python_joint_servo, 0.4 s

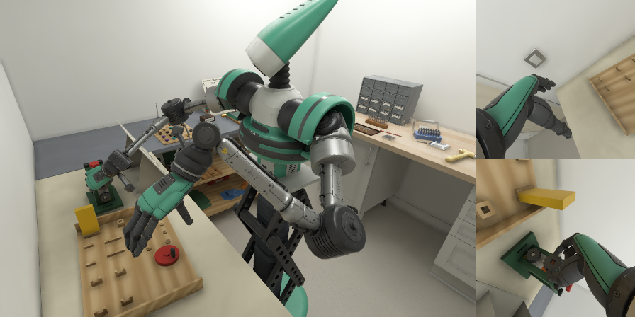R joints 60 49 -78 84 22 -80 22, 544 -402 1001, -17 -76 -63, 97 0 -25, 22, tips 15 21 124, 16 72 125, 6 45 63, -10 43 56, -22 42 51. L joints 52 45 -27 114 47 -101 36, 495 226 1234, 0 0 -100, -100 0 0, 96, tips 15 12 123, 21 -106 124, 4 -106 125, -13 -107 122, -28 -104 102. Torso joints 418. Base. Camera 601 651 1631, -49 -72 -48, -83 56 2
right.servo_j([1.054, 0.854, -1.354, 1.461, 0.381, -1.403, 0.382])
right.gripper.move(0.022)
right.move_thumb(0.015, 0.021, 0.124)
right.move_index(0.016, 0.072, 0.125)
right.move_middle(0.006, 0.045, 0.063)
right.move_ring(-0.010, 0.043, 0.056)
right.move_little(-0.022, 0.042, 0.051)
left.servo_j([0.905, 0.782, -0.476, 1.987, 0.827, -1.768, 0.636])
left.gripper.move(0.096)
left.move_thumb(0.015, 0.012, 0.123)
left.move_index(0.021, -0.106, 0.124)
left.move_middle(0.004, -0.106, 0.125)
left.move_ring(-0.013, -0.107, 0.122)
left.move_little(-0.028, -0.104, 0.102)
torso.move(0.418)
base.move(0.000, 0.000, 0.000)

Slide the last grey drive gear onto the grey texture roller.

right.servo_j([1.009, 0.817, -1.377, 1.380, 0.321, -1.340, 0.414])
right.gripper.move(0.007)
right.move_thumb(0.017, 0.045, 0.118)
right.move_index(0.018, 0.048, 0.119)
right.move_middle(0.006, 0.045, 0.062)
left.servo_j([0.904, 0.783, -0.475, 1.988, 0.828, -1.768, 0.636])
